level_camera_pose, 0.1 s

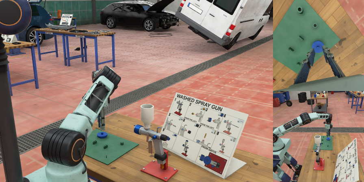R -200 672 1463, 1 100 0, -38 1 92, 32. Base. Camera 743, 0 31 95, 100 0 0
R450668616501600500462501592032 B500500500

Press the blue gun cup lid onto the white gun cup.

R450671615
